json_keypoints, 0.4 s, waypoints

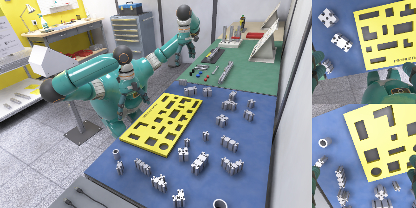R 456 -220 210, 0 0 -100, 0 100 0, 126, tips 0 -75 146, 12 74 147, -12 74 147. L 402 206 280, 0 0 -100, 1 -100 0, 115, tips 0 67 146, 12 -65 147, -12 -65 147. Base. Camera 1031 -585 655, -64 55 -55, 70 71 -11
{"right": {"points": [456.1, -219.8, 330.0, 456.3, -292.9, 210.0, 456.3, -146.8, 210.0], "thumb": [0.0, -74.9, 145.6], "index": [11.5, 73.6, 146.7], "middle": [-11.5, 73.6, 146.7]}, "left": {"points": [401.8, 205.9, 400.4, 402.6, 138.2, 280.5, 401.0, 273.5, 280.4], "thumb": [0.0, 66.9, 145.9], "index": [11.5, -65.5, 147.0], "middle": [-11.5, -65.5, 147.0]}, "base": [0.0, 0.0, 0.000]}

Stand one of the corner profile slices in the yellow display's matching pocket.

{"right": {"points": [456.6, -219.9, 329.7, 456.7, -292.9, 209.7, 456.7, -146.8, 209.7]}, "left": {"points": [490.5, 176.5, 362.1, 502.5, 124.5, 241.8, 478.4, 229.9, 242.4], "thumb": [0.0, 55.3, 145.9], "index": [11.5, -48.4, 146.9], "middle": [-11.5, -48.4, 146.9]}}
